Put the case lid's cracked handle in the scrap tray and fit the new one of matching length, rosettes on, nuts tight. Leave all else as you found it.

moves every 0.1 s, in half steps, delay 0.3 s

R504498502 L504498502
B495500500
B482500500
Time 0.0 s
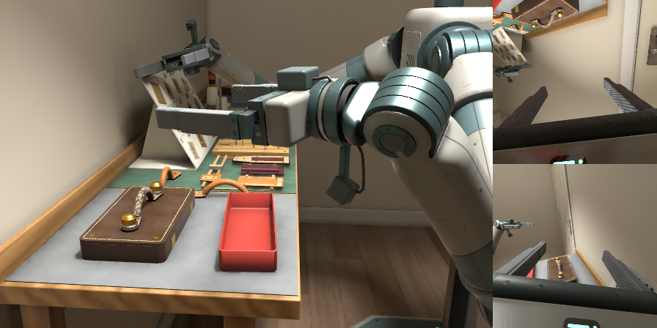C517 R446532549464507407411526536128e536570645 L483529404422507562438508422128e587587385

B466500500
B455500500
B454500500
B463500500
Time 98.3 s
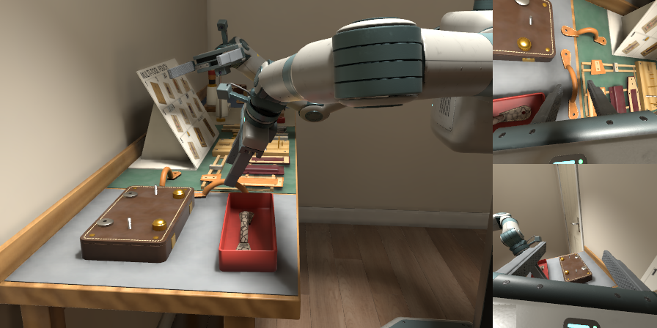C517 R468532547464507407411526536128e557570643 L489587509466581547504451587056e538516397

L485538524500500500500
L490528518
hold
L500506504
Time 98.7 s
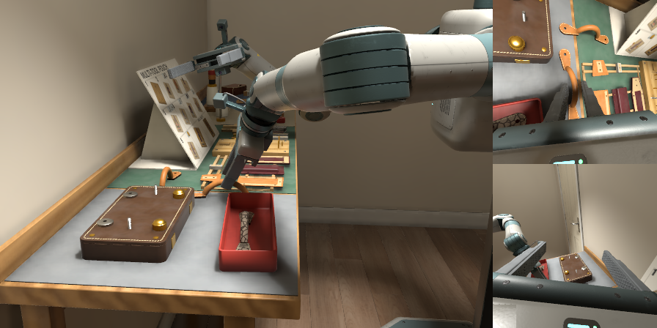C517 R467532547464507407411526536128e557569643 L487594512466581547505452587029e534519402

hold
L502500501500500500471
hold
hold
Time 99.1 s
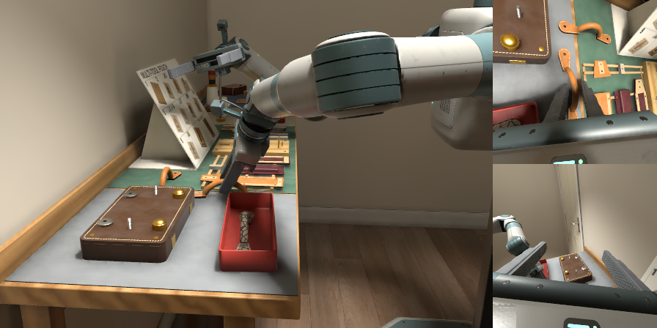C517 R468532547464507407411526536128e557569643 L486596514466581547504452587029e533520403

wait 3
L502490501
L502480501
L502466501
L503456499
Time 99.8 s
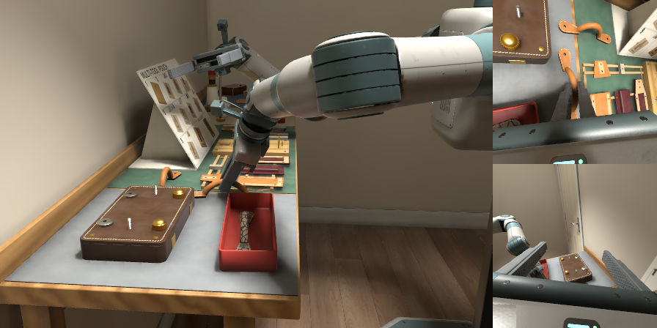C517 R468532547464507407411526536128e557569643 L486596514466581547504451587013e533520403

L503448499
L501444498500498500500
L499446497497486496500
L495452493494472490500
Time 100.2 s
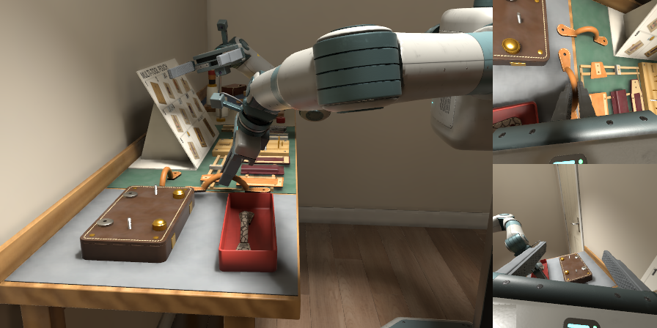C517 R468532547464507407411526536128e557569643 L486591514466581547504452587013e534518403

L489456483492460486500
L479458472492454486500e487460525
L468464459492452486500e489460524
L457472449492450489500
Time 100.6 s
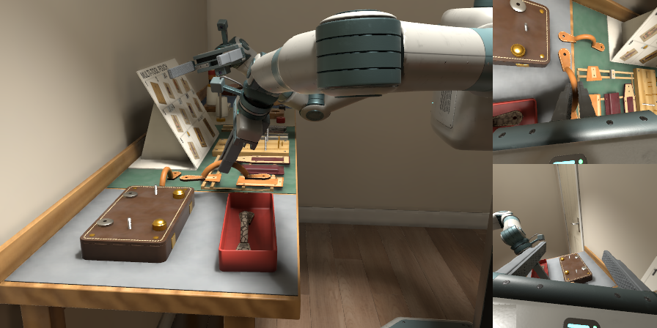C517 R468532547464507407411526536128e557569643 L485584513465583543496453588013e534513403

L451484443492450489500
L449492440493450492500
L449496440492450493500
L447498439493450496500
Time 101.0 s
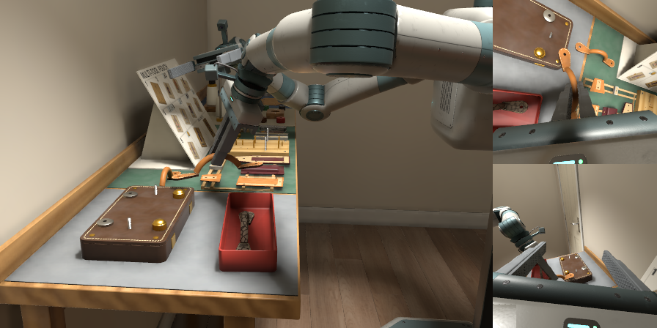C517 R468532547464507407411526536128e557569643 L480579507462587530470458586013e532507406

L447498439494448499500
L447498439494448499500
L447496439495448502500
L447496439494448503500e487490523
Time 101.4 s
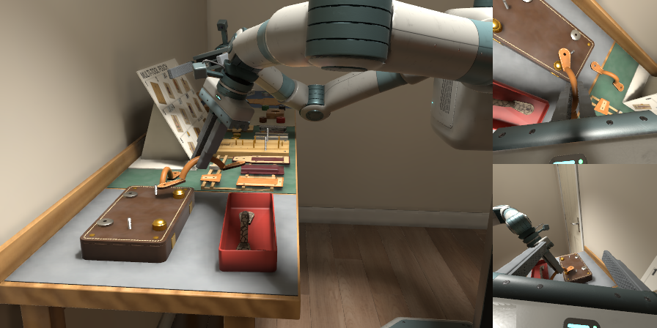C517 R468532547464507407411526536128e557569643 L472578498459590516447462576013e531506408

L448496437494450506500
L450496438494450506500
L449496440495450509500
L449496440495450509500
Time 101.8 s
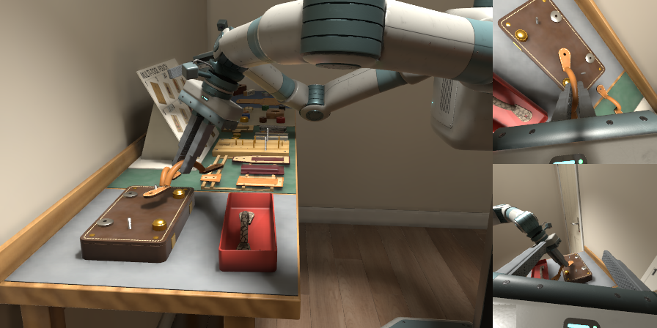C517 R467532547464507407411526536128e557569643 L462578487456590500426464557013e529504412

L449498440496450511500
L451496443497450514500
L457498449496450516500
L466500458497452519500
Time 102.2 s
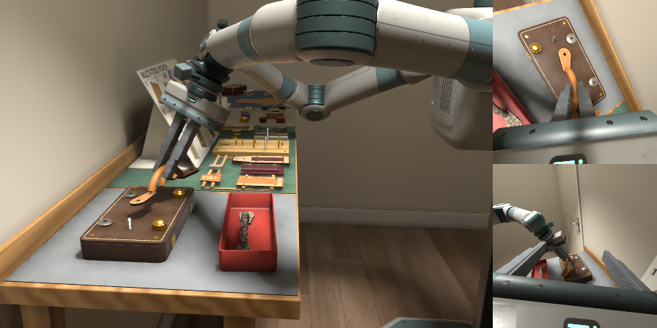C517 R468532547464507407411526536128e557569643 L455578479455588488416462540013e528504414

L476504469498460517500
L487506479497470514500
L493506487497480510500
hold
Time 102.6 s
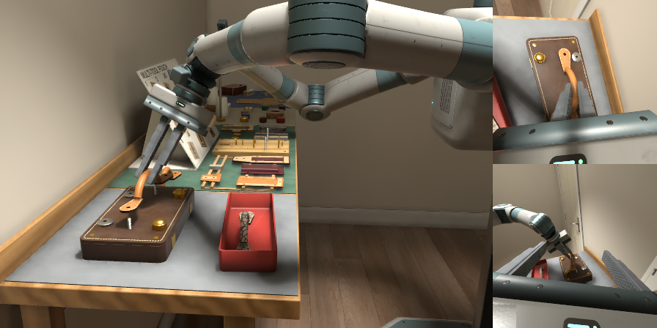C517 R468532547464507407411526536128e557569643 L448578471453584474412456517013e526505418

L501500498
hold
hold
hold
